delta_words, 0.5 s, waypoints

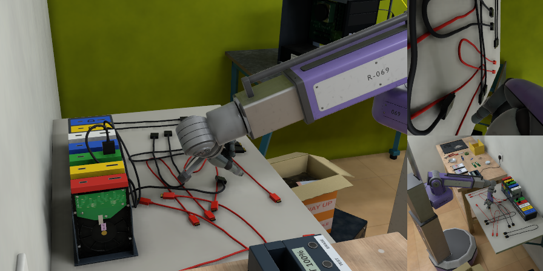R 83 557 992, 69 68 23, -34 3 94, 18, tips 15 22 122, 15 74 123, 7 34 84, -8 31 77, -18 32 68. Base. Camera 604, 1 43 90, 100 -2 0

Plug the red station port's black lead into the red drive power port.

R left 8 up 10 away 2 tipnear 4 cw 4 tipleft 6 close 10t501509498i501486498m500501501r500500500l500500502 B500500500
